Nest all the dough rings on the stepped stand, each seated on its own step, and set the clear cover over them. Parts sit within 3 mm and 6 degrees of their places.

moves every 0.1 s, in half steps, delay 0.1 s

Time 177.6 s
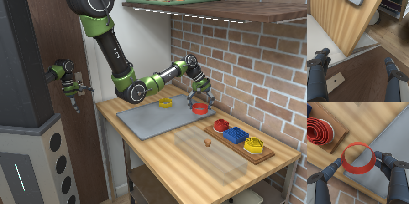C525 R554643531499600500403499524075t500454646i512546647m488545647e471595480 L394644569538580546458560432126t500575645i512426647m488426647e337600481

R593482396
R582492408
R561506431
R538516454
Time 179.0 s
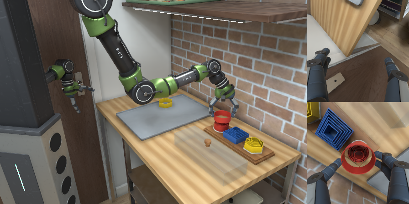C525 R574643509500600500403500524075t500454646i512546647m488545647e479593476 L394644569538580546458560432126t500575645i512426647m488426647e337600481

R496556501500500500500
R498556498
R498550498
R498536498
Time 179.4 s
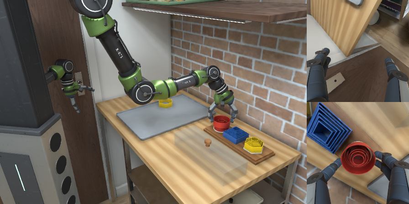C525 R574651510500600500403500524075t500454646i512546647m488545647e479593476 L394644569538580546458560432126t500575645i512426647m488426647e337600481

R498526498
hold
hold
hold
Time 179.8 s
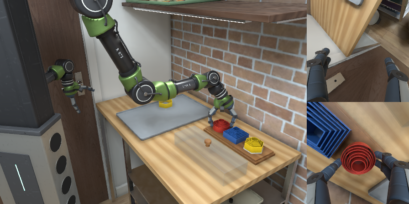C525 R574656510500600500403500524075t500454646i512546647m488545647e479593476 L394644569538580546458560432126t500575645i512426647m488426647e337600481

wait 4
R498498498t500505500i500496500m500496500
R498496498t500500501i500500501m500500501
Rt500498500i500502500m500502500
R498490498t500497500i500503500m500503500
R498470498t500496500i500504500m500504500
R494446503502500500500t500492500i500507500m500507500
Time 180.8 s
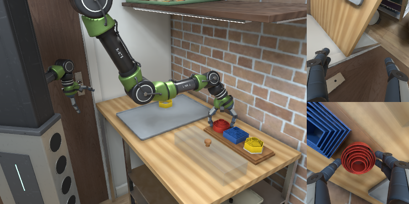C525 R574656510500600500403500524080t500451646i512548647m488548647e479593476 L394644569538580546458560432126t500575645i512426647m488426647e337600481

R477428523506498499500t500491500i500508500m500509500
R454424549510494499500
R430444576514492498500
R414470597514490498500
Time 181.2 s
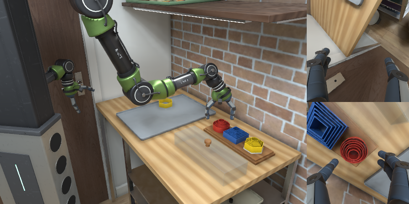C525 R571646514500600503403500522097t500443646i512556647m488556647e477594476 L394644569538580546458560432126t500575645i512426647m488426647e337600481

R406492608516490498500
R402504612518490498500
R401508615520490497500
R401510615520490497500
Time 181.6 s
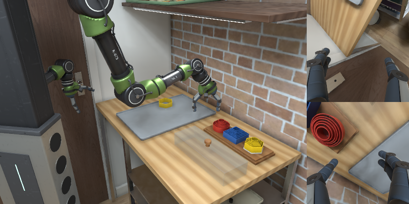C525 R557644531502599511401500517098t500442646i512557647m488557647e470596477 L394644569538580546458560432126t500575645i512426647m488426647e337600481

R400510613520490497500
R400510613520488497500
R400510613520488499500
R401510615520488499500
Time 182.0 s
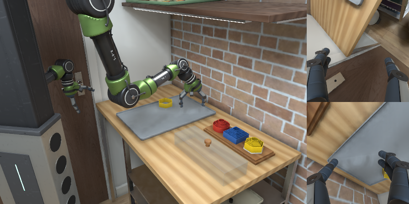C525 R542646549503598521401500512098t500442646i512557647m488557647e463597477 L394644569538580546458560432126t500575645i512426647m488426647e337600481

R401510615520490499500
R401512615520490499500
R400512613518490500500
R402512612518490500500
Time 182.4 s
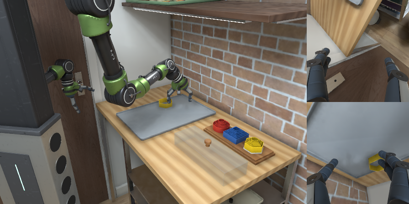C525 R526648568502595531400500506098t500442646i512557647m488557647e460597479 L394644569538580546458560432126t500575645i512426647m488426647e337600481

R409516603516492500500
R420520592514492500500
R441524567
R462526544506496501500
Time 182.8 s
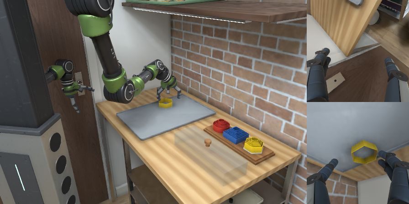C525 R513651584501592539400500502098t500442646i512557647m488557647e458596484 L394644569538580546458560432126t500575645i512426647m488426647e337600481

R479522521
R491512507
hold
hold
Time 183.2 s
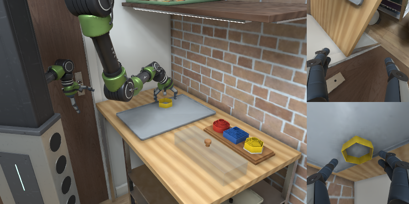C525 R509654588500591540400500500098t500442646i512557647m488557647e458596487 L394644569538580546458560432126t500575645i512426647m488426647e337600481

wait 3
R498514498t500504500i500496500m500496500
R498530498
R498540498m500496500
R498538498t500504500i500496500m500496500
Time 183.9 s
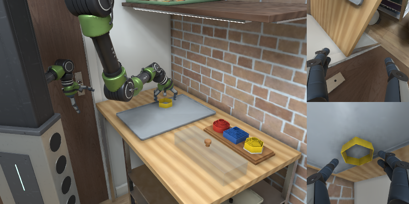C525 R509656588500591540400499500093t500445646i512554647m488554647e458596487 L394644569538580546458560432126t500575645i512426647m488426647e337600481

R498526498t500504500i500496500m500496500
Rt500504500i500496500m500496500
Rt500504500i500496500m500496500
Rt500504500i500496500m500496500
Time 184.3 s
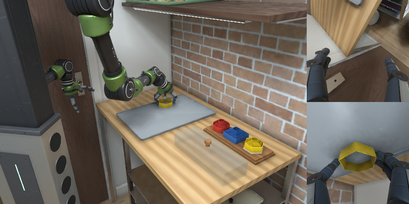C525 R509661588500591540400499500084t500449646i512550647m488550647e458595487 L394644569538580546458560432126t500575645i512426647m488426647e337600481

Rt500504500i500496500m500496500
Rt500504500i500496500m500496500
Rt500499500i500495500m500500499
R500494498t500502500i500498500m500498500
R500472498t500506500i500496500m500496500
R503446494t500511499i500495500m500493500
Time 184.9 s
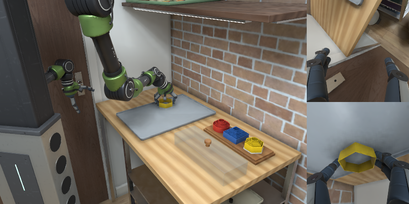C525 R509661588500591540400499500078t500451646i512546647m488547646e458596487 L394644569538580546458560432126t500575645i512426647m488426647e337600481

R518422471500504500500
R537414444500506500500i500493500m500492500
R559428413500510500500i500492500
R574452391500512500500t500509500
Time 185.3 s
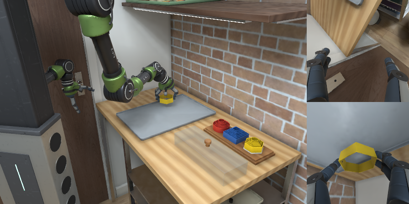C525 R511652585500591540400500502076t500454645i512546647m488546646e458596484 L394644569538580546458560432126t500575645i512426647m488426647e337600481

R582470380500514500500
R587480373500514500500
R587484373500514500500
R587486371500516498500
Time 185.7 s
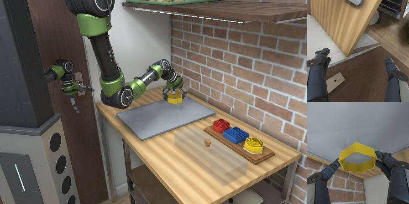C525 R524646568503591541400499508076t500454645i512546647m488546647e456598475 L394644569538580546458560432126t500575645i512426647m488426647e337600481

R587486373500516498500
R587488371500516498500
R587486371500516500500
R587486371500518500500
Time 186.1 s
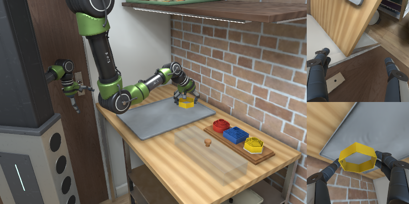C525 R538644548506591540401499517076t500454645i512546647m488546647e455599469 L394644569538580546458560432126t500575645i512426647m488426647e337600481

R587486371500518500500
R587486373498518498500
R587486373498518498500
R587486373498518498500
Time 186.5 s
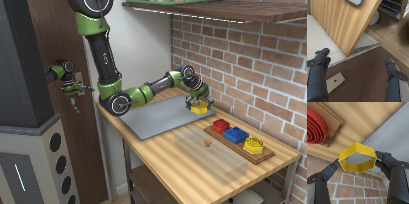C525 R552642528509591540403499526076t500454645i512546647m488546647e456600466 L394644569538580546458560432126t500575645i512426647m488426647e337600481

R587486371500518498500
R587486371500518500500
R587486371500516500500
R587486371500516500500
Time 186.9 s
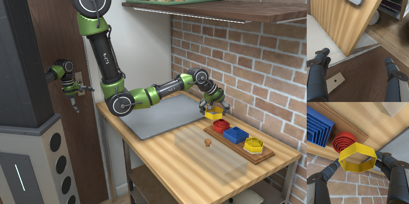C525 R566640509514591539406499535076t500454645i512546647m488546647e460599465 L394644569538580546458560432126t500575645i512426647m488426647e337600481

R587486371498516498500
R587486371498516498500
R587488371498516498500
R585492373500514498500
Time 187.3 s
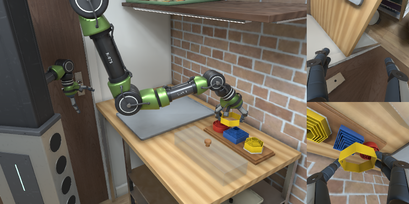C525 R580638489517591537409499542076t500454645i512546647m488546647e470597464 L394644569538580546458560432126t500575645i512426647m488426647e337600481

R577506384500512500500
R567520400500510500500
R545532429500508500500
R526536456500506498500
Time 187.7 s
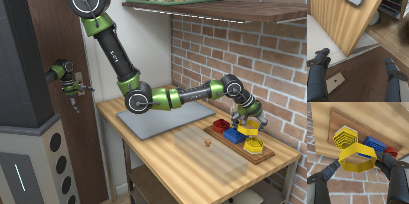C525 R593639471519591536412499548076t500454645i512546647m488546647e481594460 L394644569538580546458560432126t500575645i512426647m488426647e337600481

R509528479
hold
hold
hold
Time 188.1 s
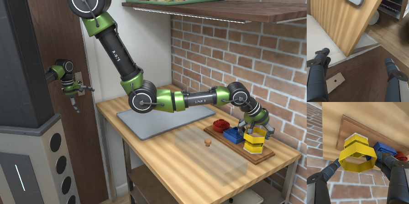C525 R596644465520591536414499550076t500453645i512546647m488546647e483593459 L394644569538580546458560432126t500575645i512426647m488426647e337600481

hold
hold
hold
R500510500500500502500
R502524502
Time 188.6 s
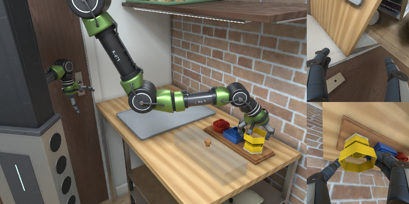C525 R596644465520591535414500551076t500453645i512546647m488546647e483593459 L394644569538580546458560432126t500575645i512426647m488426647e337600481

R502544502
R500556500
R498556498
R496548499
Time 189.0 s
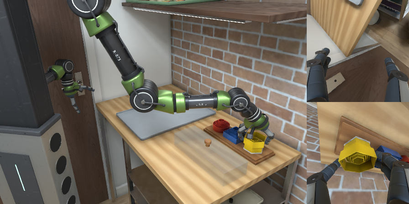C525 R597651466519592535414499550076t500453645i512546647m488546647e485592459 L394644569538580546458560432126t500575645i512426647m488426647e337600481

R496536499
R498524498
R498514498
hold
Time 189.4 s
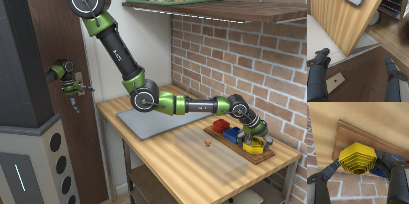C525 R597657466519591535414499551076t500453645i512546647m488546647e485592459 L394644569538580546458560432126t500575645i512426647m488426647e337600481

R498500498
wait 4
Rt500505500i500496500m500496500
R498496498t500499500i500500501m500500501
Rt500498500i500502500m500502500
R498490498t500497500i500503500m500503500
R498470498498500500500t500497500i500504500m500504500
R496444499496498503500t500495500i500504500m500504500
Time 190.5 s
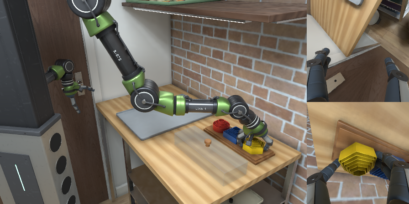C525 R597657465519591535414499551080t500451645i512548647m488548647e485592459 L394644569538580546458560432126t500575645i512426647m488426647e337600481

R477424497493496505500
R453416494487494508500
R420426491479492511500t500499500i500501499
R391440489475490511500
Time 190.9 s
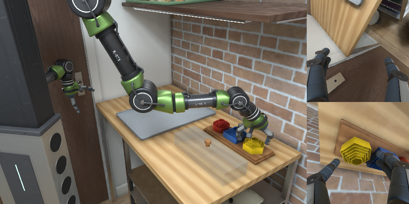C525 R594648465517593533413499549088t500447645i512551647m488552647e483593459 L394644569538580546458560432126t500575645i512426647m488426647e337600481

R371454487472488514500
R359460485470486514500
R354464484470486514500
R354466484470486514500
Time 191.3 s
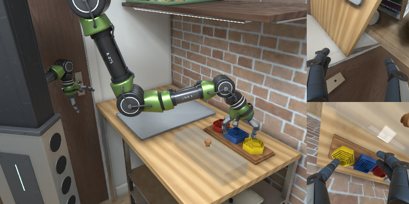C525 R577640463510598519410500544088t500447645i512552646m488552647e470597460 L394644569538580546458560432126t500575645i512426647m488426647e337600481

R363472485474488514500
R377480485477490511500
R408496489483494508500
R436508491489496506500
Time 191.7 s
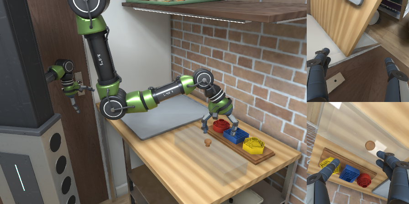C525 R555635461502600505408500538088t500447645i512552646m488552647e454600461 L394644569538580546458560432126t500575645i512426647m488426647e337600481

R465510495
R483508496
hold
hold
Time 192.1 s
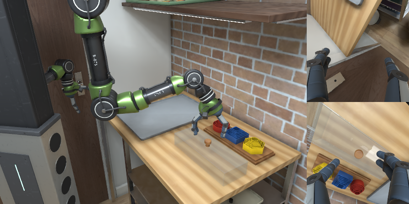C525 R547636460500600500407500537088t500447645i512552646m488552647e447600461 L394644569538580546458560432126t500575645i512426647m488426647e337600481

hold
hold
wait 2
R498502500t500505500i500495500m500496500
R498506500i500494500
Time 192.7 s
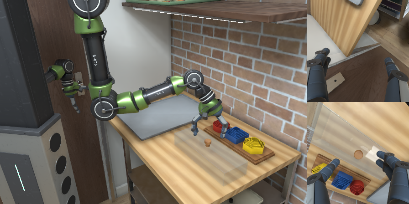C525 R547637460500600500407500537088t500447645i512552646m488552647e447600461 L394644569538580546458560432126t500575645i512426647m488426647e337600481

R498510500t500505500m500496500
R498512500t500505500i500494500m500495500
R498512500t500505500i500495500
R498510500t500505500i500495500m500495500
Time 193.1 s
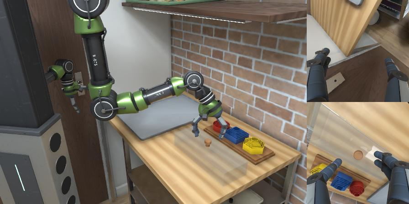C525 R547638460500600500407500537076t500453645i512545646m488547647e447600460 L394644569538580546458560432126t500575645i512426647m488426647e337600481

R498510500t500505500i500495500m500495500
R498510498t500505500i500495500m500495500
R498510498t500505500i500495500m500495500
R498510498t500505500i500495500m500495500
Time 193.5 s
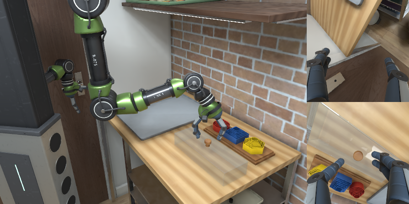C525 R547640460500600500407500537065t500459645i512540646m488541647e446600460 L394644569538580546458560432126t500575645i512426647m488426647e337600481

R498510498t500505500i500495500m500495500
R500510498t500505500i500495500m500495500
R500510498t500505500i500495500m500495500
R500510498t500505500i500495500m500495500
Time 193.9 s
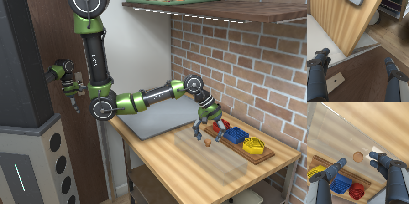C525 R547642460500600500407500537054t500465645i512534646m488536647e446600460 L394644569538580546458560432126t500575645i512426647m488426647e337600481

R498510498t500505500i500495500m500495500
R498512498t500505500i500495500m500495500
R498512498t500505500i500495500m500494500
R498512498t500505500i500495500m500494500
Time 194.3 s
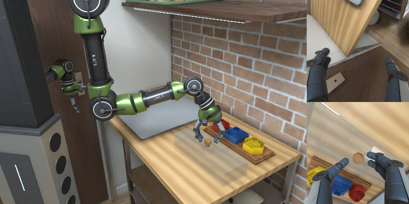C525 R547644460500600500407500537042t500470645i512529646m488530647e446600460 L394644569538580546458560432126t500575645i512426647m488426647e337600481

R498510498t500505500i500495500m500494500
R498510498t500505500i500495500m500494500
Rt500505500i500495500m500494500
Rt500505500i500495500m500494500
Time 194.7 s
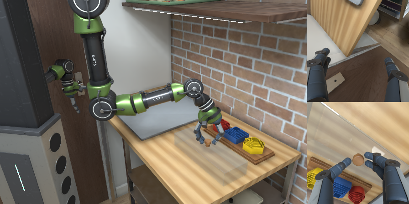C525 R547646460500600500407500537030t500476645i512523646m488523647e446600460 L394644569538580546458560432126t500575645i512426647m488426647e337600481

Rt500505500i500495500m500494500
Rt500505500i500495500m500494500
Rt500499500i500495500m500494500
Rt500504498i500498499m500496498
Rt500513495i500491497m500490496
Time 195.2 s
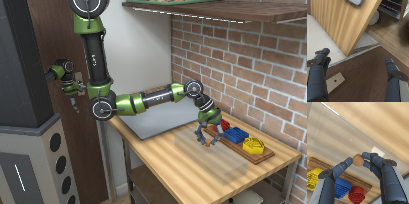C525 R547646460500600500407500537021t500479646i512518647m488517647e445600460 L394644569538580546458560432126t500575645i512426647m488426647e337600481

Rt500522490i500486494m500485493
Rt500524489i500484493m500483493
R498496498
R498484498i500484494m500483493
R498468498
R498444498
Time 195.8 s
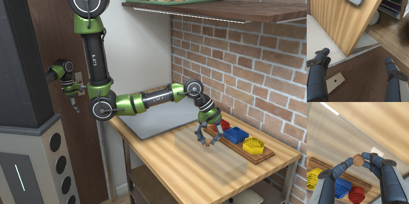C525 R547646460499600500407499537017t500482644i512517646m488516646e445600460 L394644569538580546458560432126t500575645i512426647m488426647e337600481

R500422498
R504400501
R513390508
R538408527
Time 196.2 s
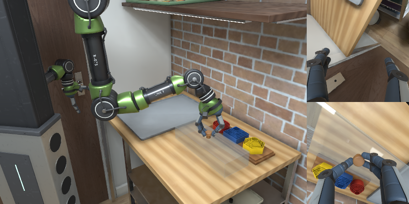C525 R548634460500600500407500537017t500482644i512517646m488516646e447600461 L394644569538580546458560432126t500575645i512426647m488426647e337600481

R565436546t500521491i500483493m500482493
R587464561
R598482567
R603490571
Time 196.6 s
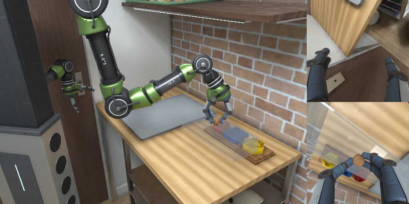C525 R558624467500600500407500537017t500482644i512517646m488516647e459599462 L394644569538580546458560432126t500575645i512426647m488426647e337600481

R603494571
R599492571
R594492568
R585496561
